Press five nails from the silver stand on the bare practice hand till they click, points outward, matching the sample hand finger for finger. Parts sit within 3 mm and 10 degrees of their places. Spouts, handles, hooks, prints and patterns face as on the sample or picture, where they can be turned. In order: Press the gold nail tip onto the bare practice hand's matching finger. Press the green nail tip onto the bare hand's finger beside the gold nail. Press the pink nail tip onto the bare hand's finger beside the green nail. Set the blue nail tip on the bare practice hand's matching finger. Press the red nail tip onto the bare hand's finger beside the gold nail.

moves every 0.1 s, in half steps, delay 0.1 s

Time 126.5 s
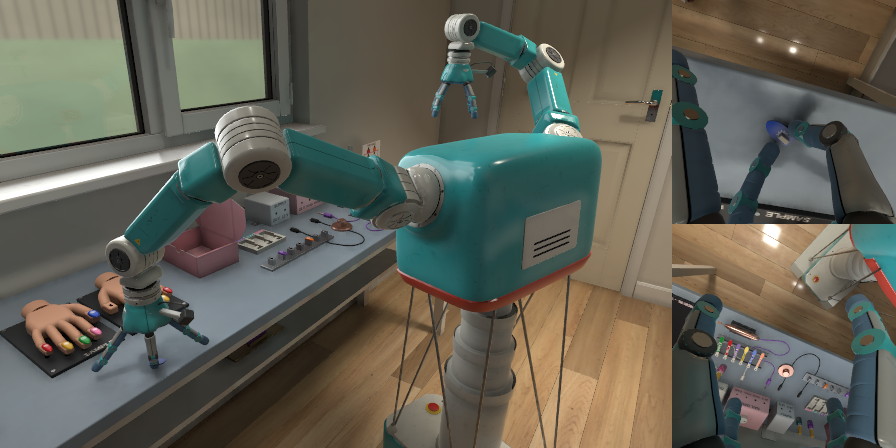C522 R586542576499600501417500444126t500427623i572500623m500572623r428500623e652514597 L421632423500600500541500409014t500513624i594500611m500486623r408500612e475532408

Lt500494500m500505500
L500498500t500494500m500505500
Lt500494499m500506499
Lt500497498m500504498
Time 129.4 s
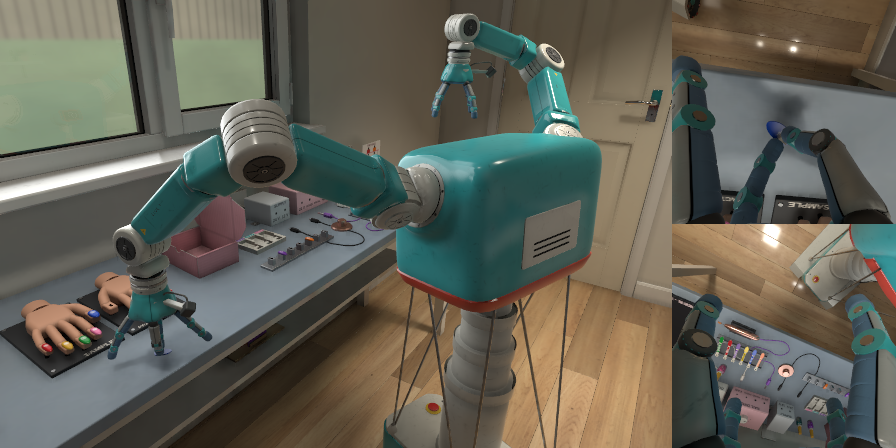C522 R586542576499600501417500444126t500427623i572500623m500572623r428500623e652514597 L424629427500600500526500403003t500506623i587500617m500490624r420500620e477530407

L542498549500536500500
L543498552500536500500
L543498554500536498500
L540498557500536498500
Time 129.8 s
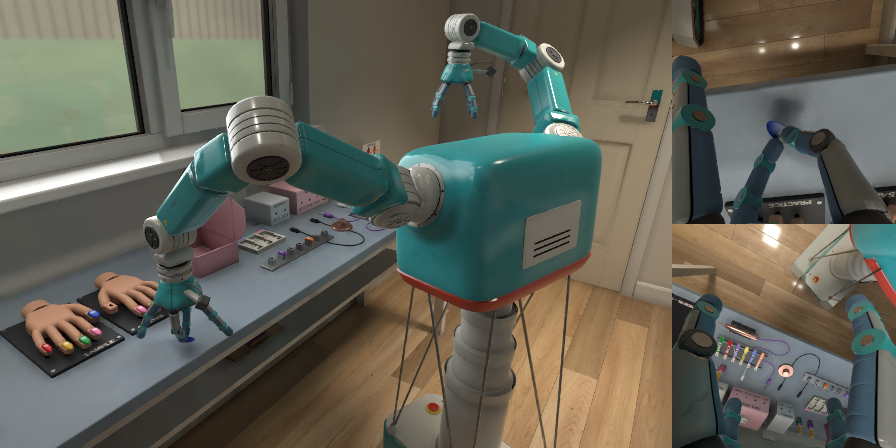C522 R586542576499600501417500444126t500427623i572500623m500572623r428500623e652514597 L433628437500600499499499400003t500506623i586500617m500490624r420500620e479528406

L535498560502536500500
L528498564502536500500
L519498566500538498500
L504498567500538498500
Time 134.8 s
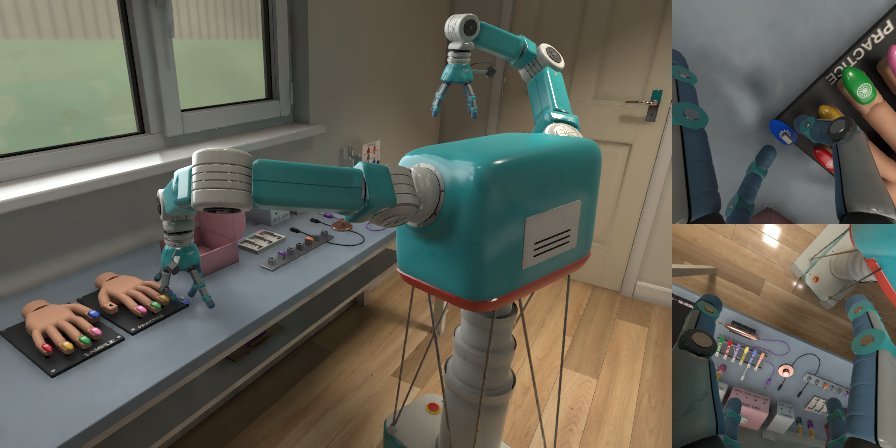C522 R586542576499600501417500444126t500427623i572500623m500572623r428500623e652514597 L420630475496600494441493420028t500522624i593500611m500481623r404500609e460548422

L503502503492500506500t500498499
L501502502t500497499
L502500499498500500500t500497499
Lt500498499
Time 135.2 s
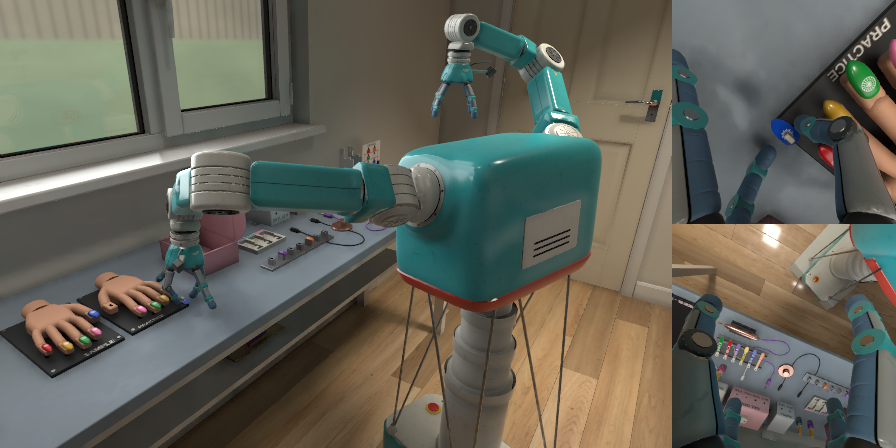C522 R586542576499600501417500444126t500427623i572500623m500572623r428500623e652514597 L420631475492599489441487420027t500521624i593500611m500481623r404500609e459549423

L500498500
hold
hold
L502500499
L502502499
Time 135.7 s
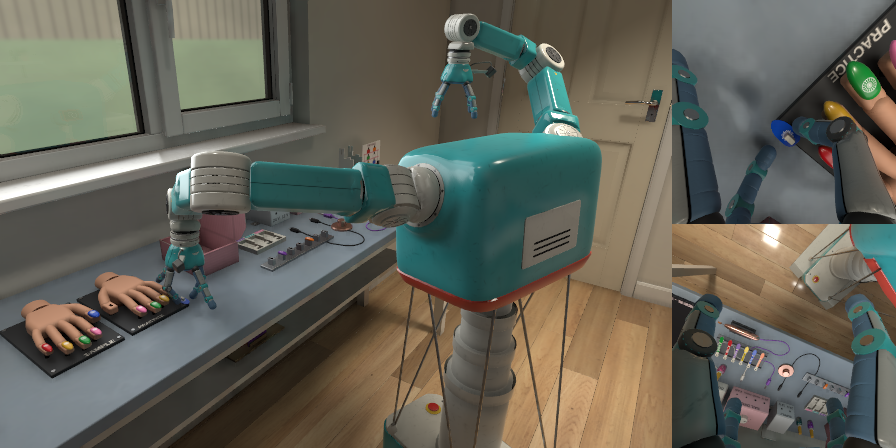C522 R586542576499600501417500444126t500427623i572500623m500572623r428500623e652514597 L420631475492599489441486420025t500519623i593500611m500481623r404500609e459549424

hold
hold
L501498502
L503498503
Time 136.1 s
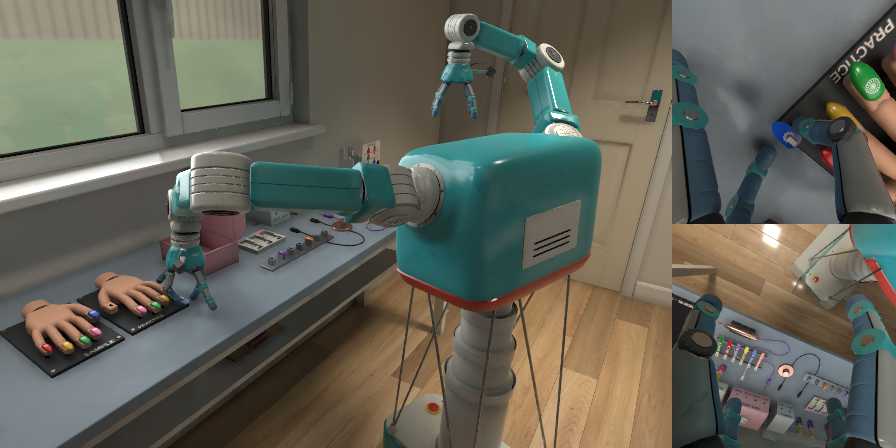C522 R586542576499600501417500444126t500427623i572500623m500572623r428500623e652514597 L420632475492599489441486420025t500519623i593500611m500481623r404500609e459550424

L505498505
L505498503
L503498503
hold
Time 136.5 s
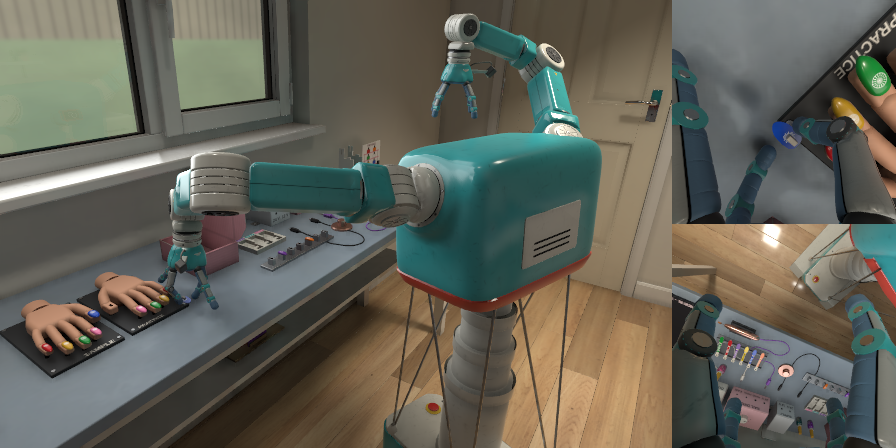C522 R586542576499600501417500444126t500427623i572500623m500572623r428500623e652514597 L421632476492599489441486420026t500520623i593500611m500481623r404500609e458550424

hold
hold
L500496498
L499494498
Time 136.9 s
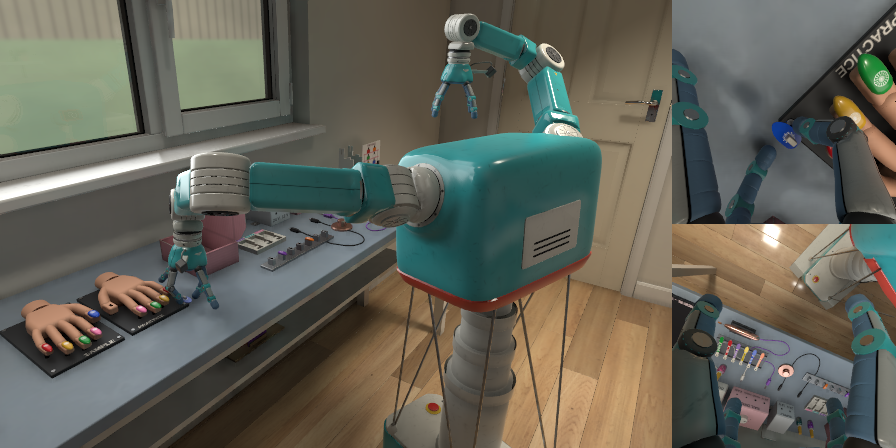C522 R586542576499600501417500444126t500427623i572500623m500572623r428500623e652514597 L421632476492599489441486420026t500520623i593500611m500481623r404500609e458550424

hold
L500496498
hold
hold
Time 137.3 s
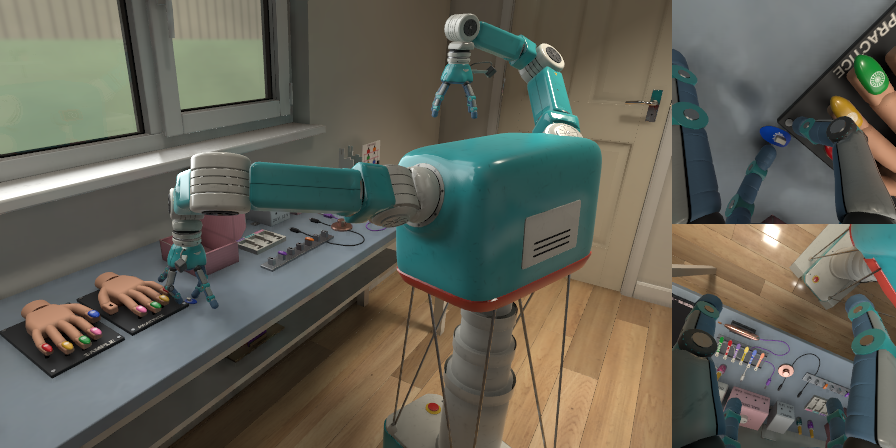C522 R586542576499600501417500444126t500427623i572500623m500572623r428500623e652514597 L421631476492599489441486421026t500520623i593500611m500481623r404500609e458550424

L502496500497500503500t500498500m500502500
L502494500492500506500t500493497i502500498m500510496r501500501
L507494506487500511500t500499500i503500497m500501500r500500499
L511494507480500516500t500491496i502500499m500513494r501500501
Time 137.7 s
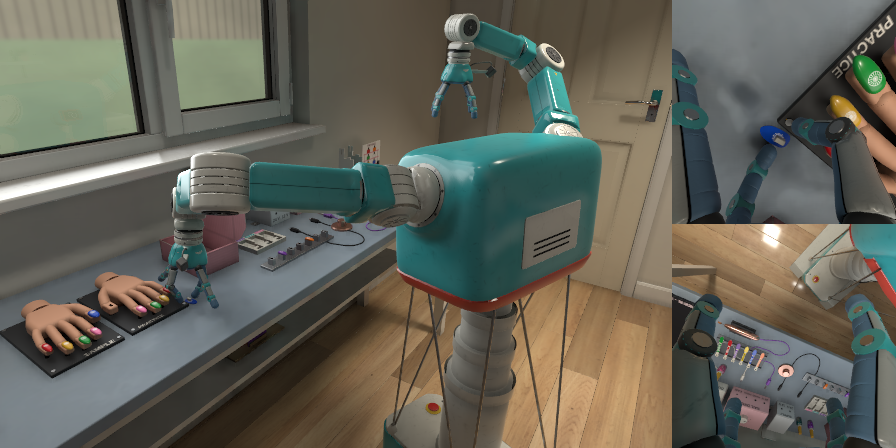C522 R586542576499600501417500444126t500427623i572500623m500572623r428500623e652514597 L421631476490598486441483421021t500517622i593500611m500483622r404500609e458550424

L509492506475500519500t500503502i503500497m500497502r500500499
L509494506472500520500i503500497m500496502r498500498
L509496506472500520500t500505502
L507496504475500519500r497500497
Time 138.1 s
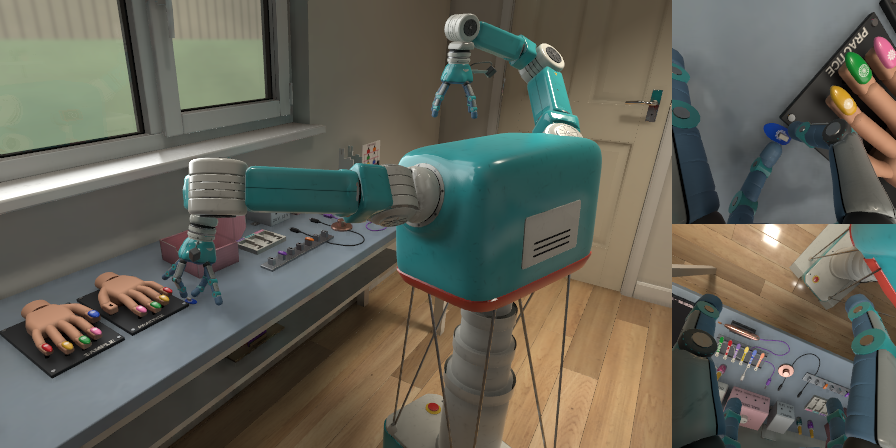C522 R586542576499600501417500444126t500427623i572500623m500572623r428500623e652514597 L423630477477592469445461426017t500516622i595500610m500486621r406500611e456553430

L506498501482500514500
L502500500487500509500r497500497
L500502500493500504500
L500504498
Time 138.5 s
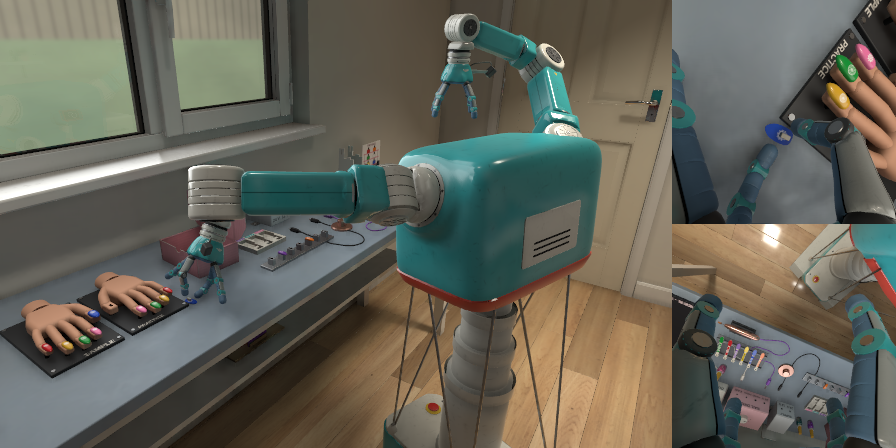C522 R586542576499600501417500444126t500427623i572500623m500572623r428500623e652514597 L423630478467584456450445433022t500518623i596500608m500483623r406500611e454557435

L501502496
L499500496
L497498495
L497498495
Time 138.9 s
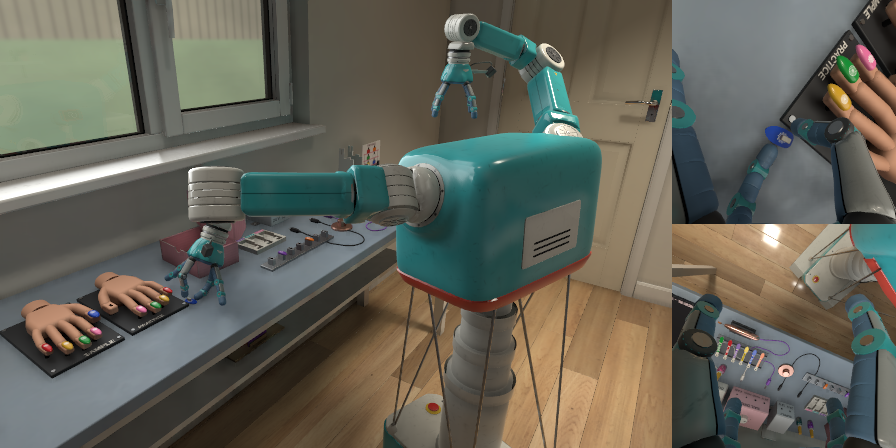C522 R586542576499600501417500444126t500427623i572500623m500572623r428500623e652514597 L423631477467583455451444433022t500518623i596500608m500483623r406500611e453558435

L499496496
hold
L500498498
hold
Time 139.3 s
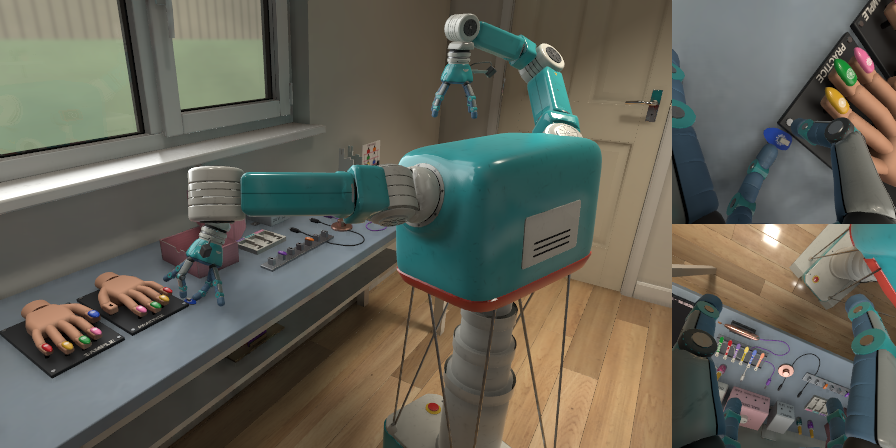C522 R586542576499600501417500444126t500427623i572500623m500572623r428500623e652514597 L423631477467583455450444433022t500518623i596500608m500482623r406500611e454558435

hold
hold
L499496498
L497496497
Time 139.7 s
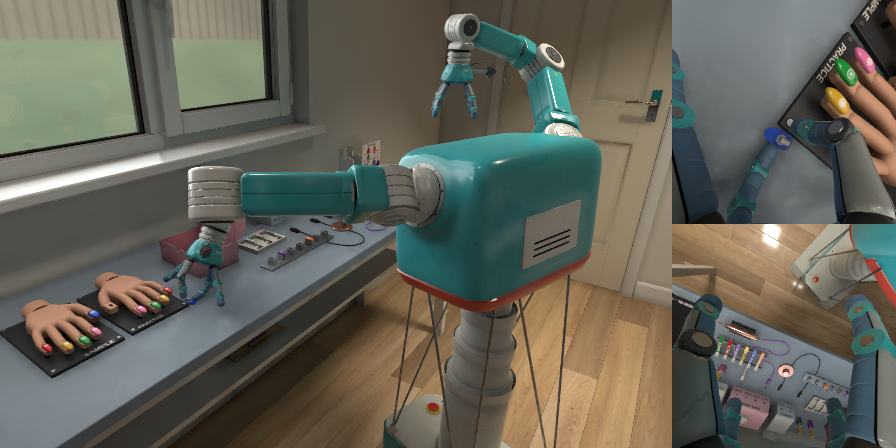C522 R586542576499600501417500444126t500427623i572500623m500572623r428500623e652514597 L423631476467583455450444433022t500518623i596500608m500482623r406500611e454558435

hold
L499498498
hold
hold
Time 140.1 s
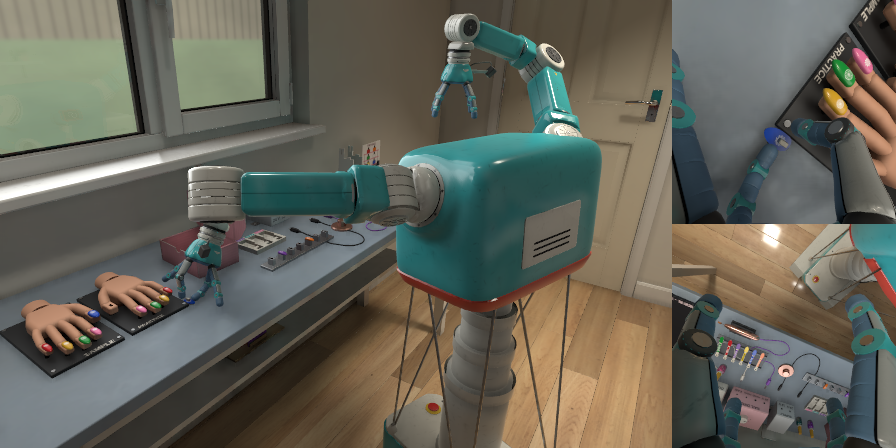C522 R586542576499600501417500444126t500427623i572500623m500572623r428500623e652514597 L422631476467583455450444433022t500518623i596500608m500482623r406500611e454558435

hold
L502498500
L501498502
hold
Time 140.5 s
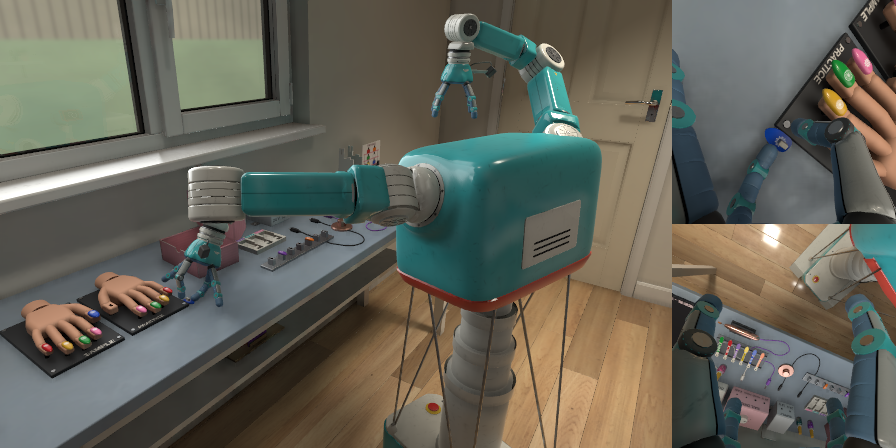C522 R586542576499600501417500444126t500427623i572500623m500572623r428500623e652514597 L422631476467583455451444433022t500518623i596500608m500482623r406500611e454558435

L500498502
hold
hold
hold
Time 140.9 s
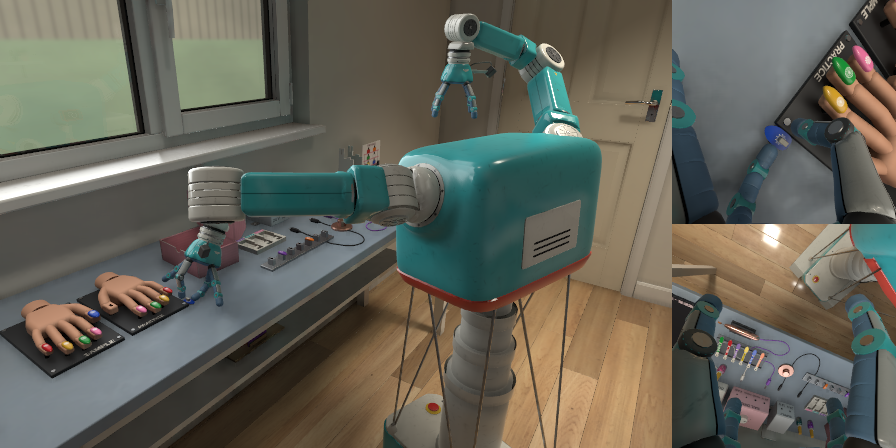C522 R586542576499600501417500444126t500427623i572500623m500572623r428500623e652514597 L422631477467583455451444433022t500518623i596500608m500482623r406500611e454558435

L502500500
hold
L502500500
hold
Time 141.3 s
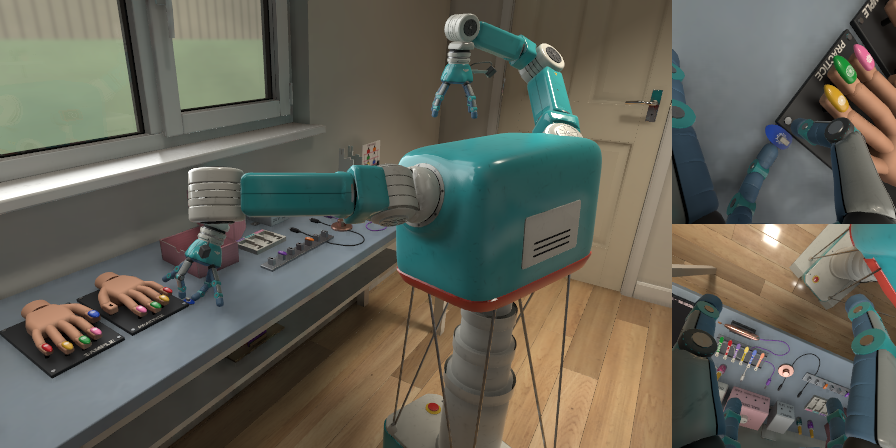C522 R586542576499600501417500444126t500427623i572500623m500572623r428500623e652514597 L422631477467583455450444433021t500518623i596500608m500483623r406500611e453558435

hold
L500498498m500498501
hold
hold
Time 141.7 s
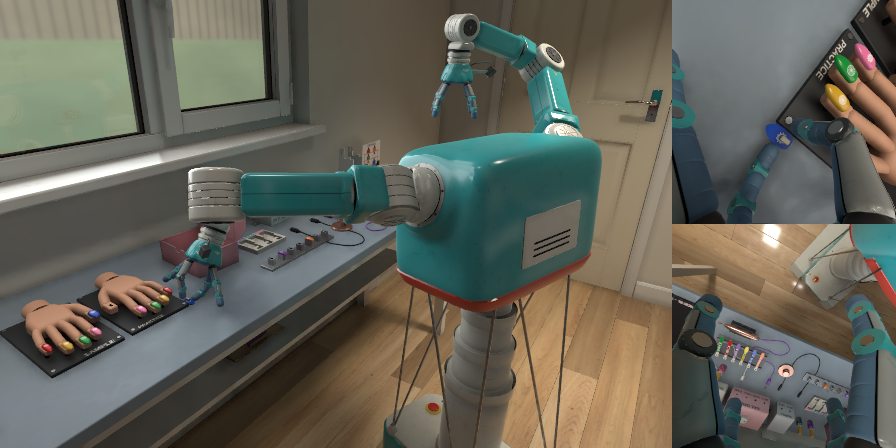C522 R586542576499600501417500444126t500427623i572500623m500572623r428500623e652514597 L422631477467583455450444433021t500518623i596500608m500484622r406500611e453558435

Lm500497502
L501500496
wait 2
L499498496m500496502
hold
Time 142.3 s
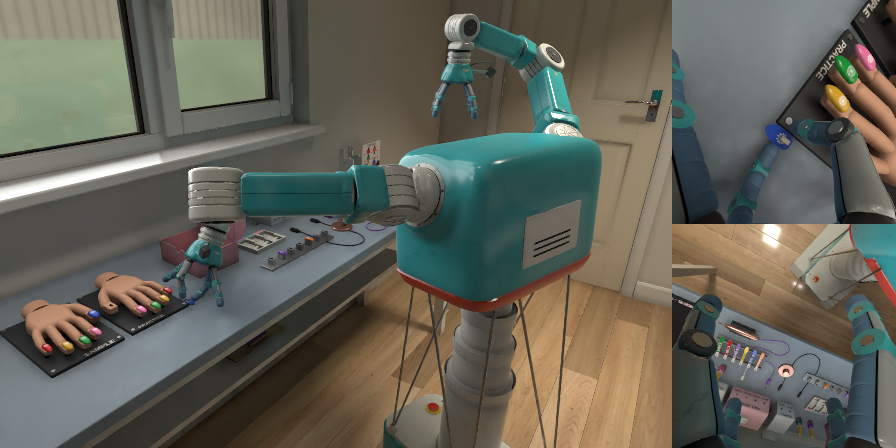C522 R586542576499600501417500444126t500427623i572500623m500572623r428500623e652514597 L422631477467583455450444433021t500518623i596500608m500484623r406500611e453558435

L499496496m500496501
L499496496m500496501
L499494496
L499494496
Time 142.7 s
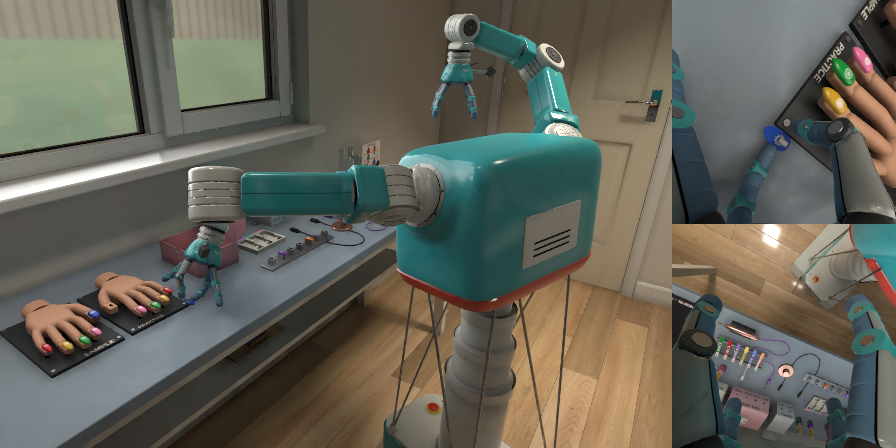C522 R586542576499600501417500444126t500427623i572500623m500572623r428500623e652514597 L422631476467583455450444433023t500518623i596500608m500481624r406500611e454558435

L499492496
L499492498
Lm500501499
L500496498m500502499
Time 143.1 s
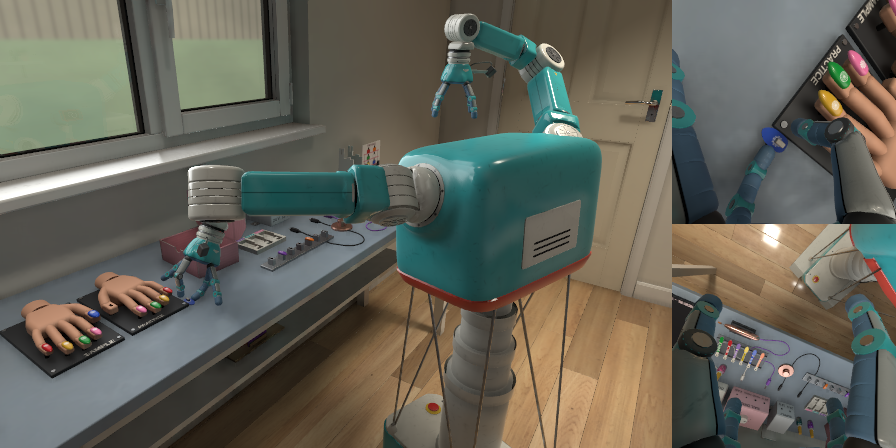C522 R586542576499600501417500444126t500427623i572500623m500572623r428500623e652514597 L422630476467583455450444433026t500518623i596500608m500478624r406500611e454557434

Lm500503499
Lm500503499
Lm500504499
Lm500504499
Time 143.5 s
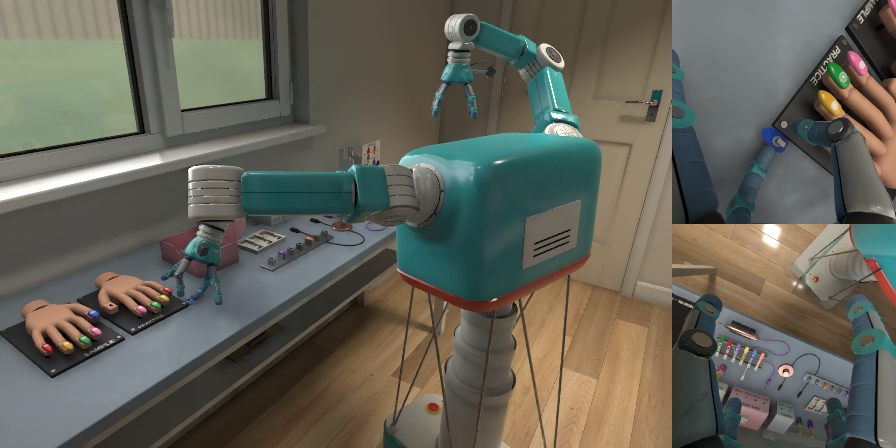C522 R586542576499600501417500444126t500427623i572500623m500572623r428500623e652514597 L422629476467583455450444433025t500518623i596500608m500480624r406500611e454557434

L499496498m500504499
L499494498m500504499
L499492496
L499492496
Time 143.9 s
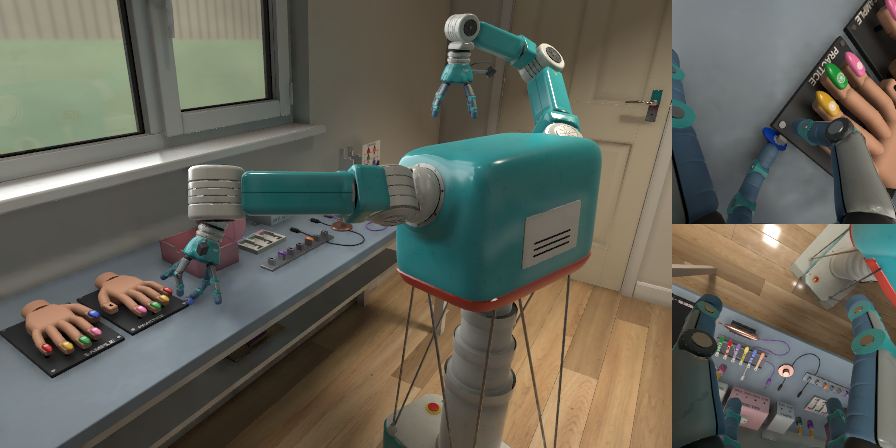C522 R586542576499600501417500444126t500427623i572500623m500572623r428500623e652514597 L421629476467583455451444433021t500518623i596500608m500483623r406500610e454557434

Lm500500501
Lm500499500
Lm500498500
hold
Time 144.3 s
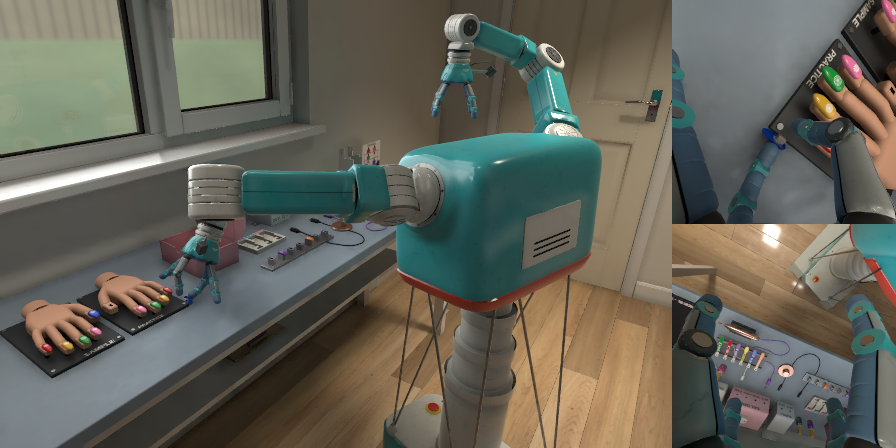C522 R586542576499600501417500444126t500427623i572500623m500572623r428500623e652514597 L421628475467583455451444433021t500518623i596500608m500484623r406500610e454556434

hold
L500496498
L499496498
L497494495
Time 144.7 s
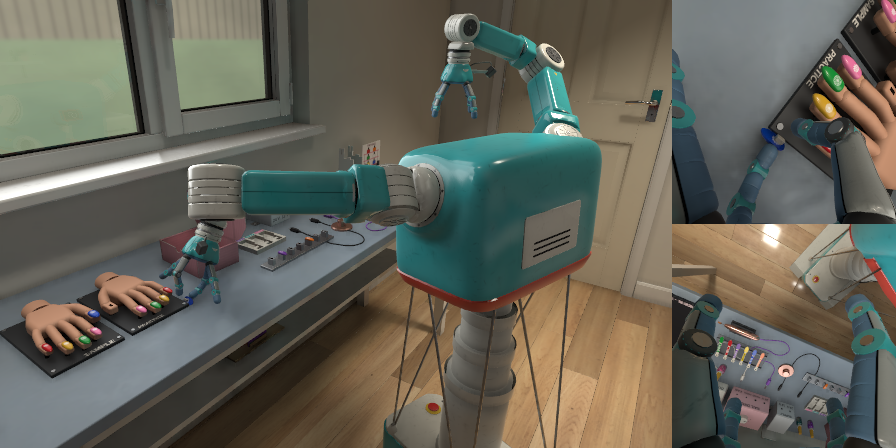C522 R586542576499600501417500444126t500427623i572500623m500572623r428500623e652514597 L421628475467583455450444433022t500518623i596500608m500482623r406500610e454556434

L496494493
L496494493
L497494495
L499496496
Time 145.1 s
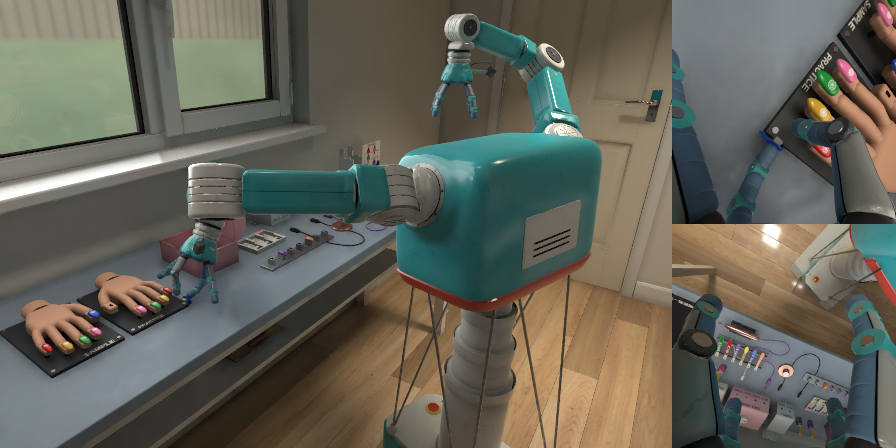C522 R586542576499600501417500444126t500427623i572500623m500572623r428500623e652514597 L420627474467583455450444433022t500518623i596500608m500482623r406500610e454556433

hold
hold
hold
L500498500502500499500m500501500r498500498
L502500500507500496500t500491496i498500502m500513494r499500499
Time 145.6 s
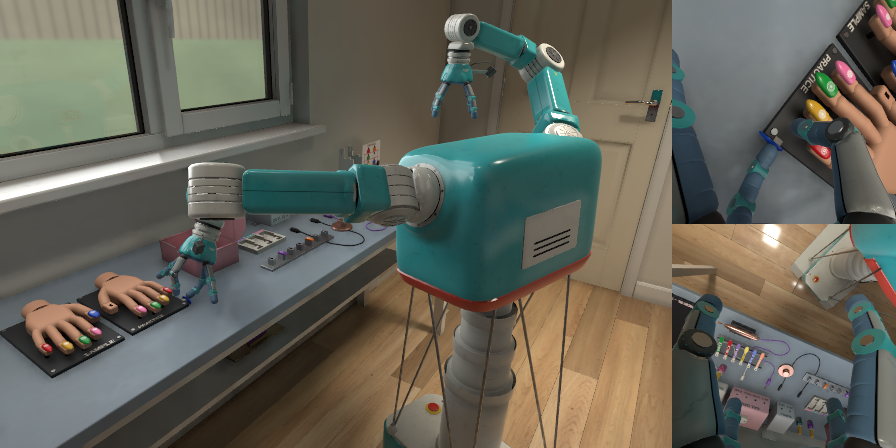C522 R586542576499600501417500444126t500427623i572500623m500572623r428500623e652514597 L420627474467583455450444433022t500518623i596500608m500482623r406500610e454555432

L502502500513500491500t500498500i501500500m500503500r498500498
L501504502517500488500t500493497i499500501m500511495r498500498
L498504501520500484500t500483490i496500503m500523484r501500500
L497506497523500483500t500498500i499500500m500503499r497500498
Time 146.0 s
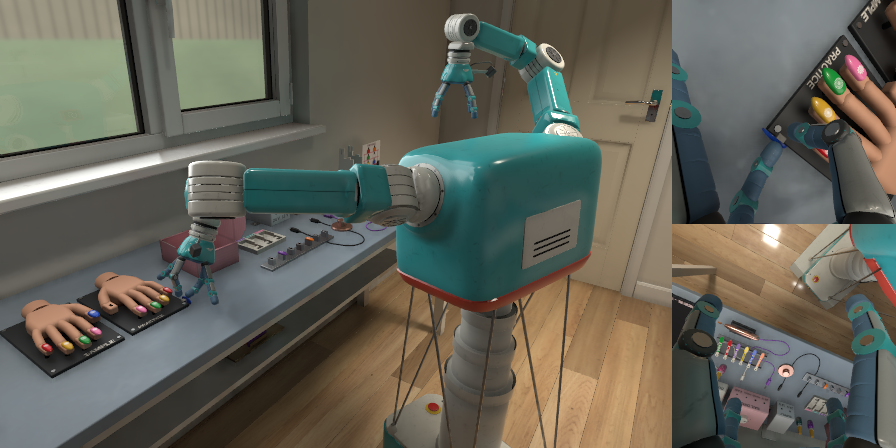C522 R586542576499600501417500444126t500427623i572500623m500572623r428500623e652514597 L420629475472588463447453429011t500513621i596500609m500489621r407500611e455554430

L497506497522500485500t500492495i500500499m500512492r499500499
L497502497517500490500t500507504i505500496m500490506r495500496
L498500500510500494500t500506504m500488507r497500497
L500500500t500506504
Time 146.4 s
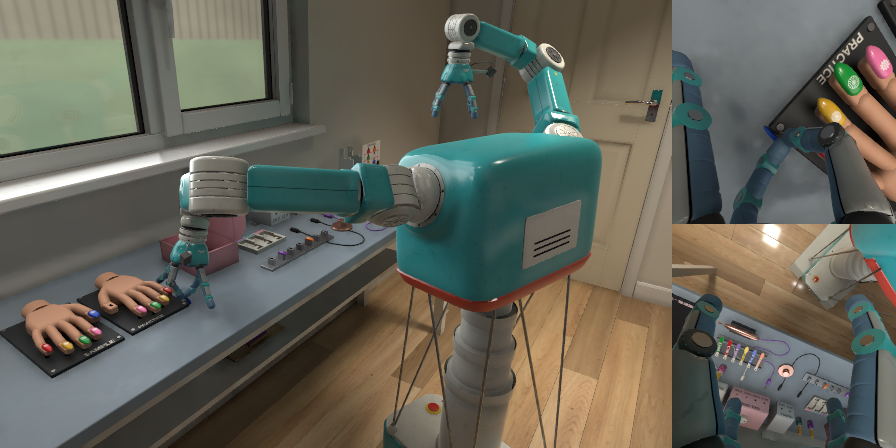C522 R586542576499600501417500444126t500427623i572500623m500572623r428500623e652514597 L420630475482596477443471423000t500508619i591500613m500498616r408500612e457551426

Lt500503502m500487508r497500497
Lm500486508r498500498
Lm500491504r498500498
Lm500498500
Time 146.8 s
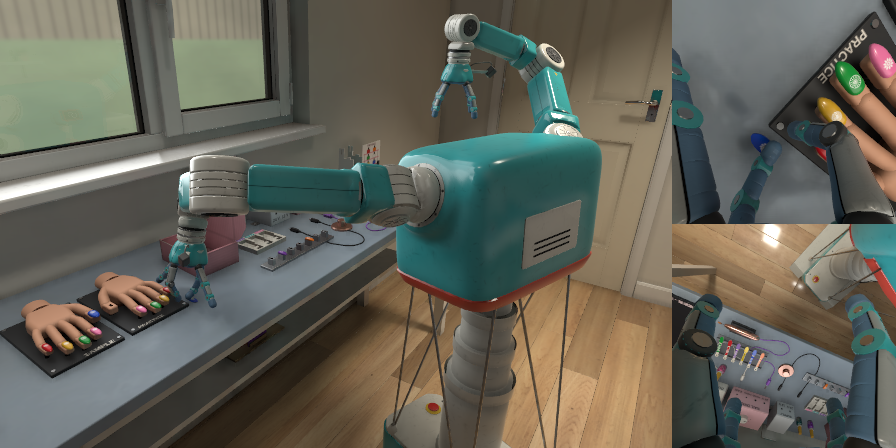C522 R586542576499600501417500444126t500427623i572500623m500572623r428500623e652514597 L420630475483596478443472423014t500514623i596500609m500486624r408500612e457551426

Lr496500496
hold
hold
hold
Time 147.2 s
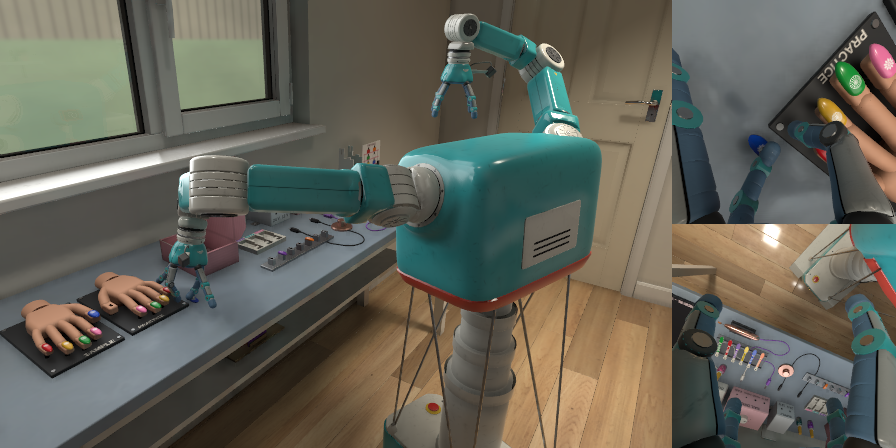C522 R586542576499600501417500444126t500427623i572500623m500572623r428500623e652514597 L420630475483596478443472423015t500514623i596500609m500486623r408500613e457551426

hold
hold
hold
L500494500
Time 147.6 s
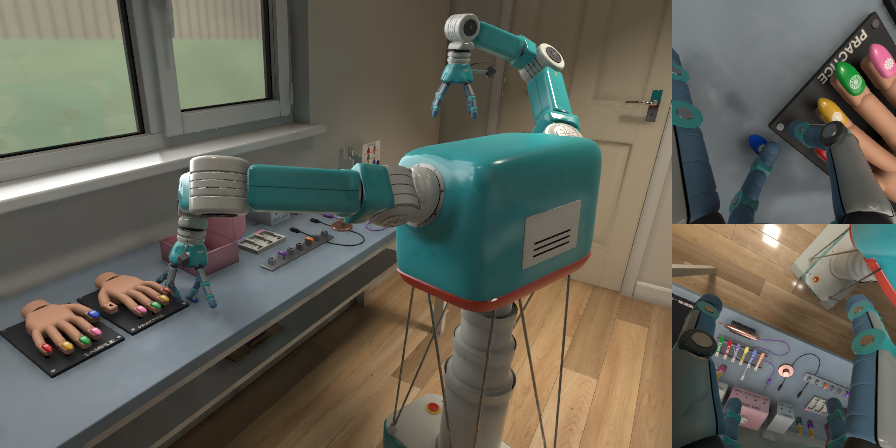C522 R586542576499600501417500444126t500427623i572500623m500572623r428500623e652514597 L420630475483596478443472423015t500514623i596500609m500486623r408500612e457551426

L500488500495500503500
L501486506490500508500m500499501
L502488517485500513500m500501500e489506528
L503494523480500516500e484516541
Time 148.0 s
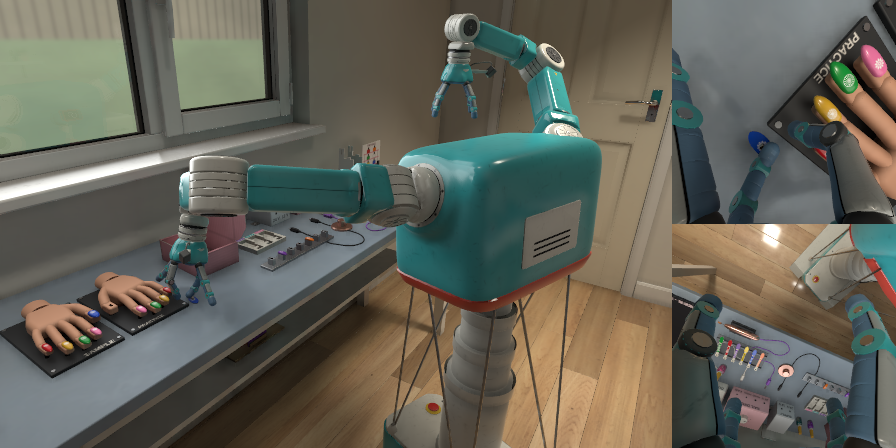C522 R586542576499600501417500444126t500427623i572500623m500572623r428500623e652514597 L420629475481595474443468424016t500514623i596500609m500485624r408500612e457552427

L504498528477500517500
L505504524478500515500
L504508519482500514500
L503510513487500509500
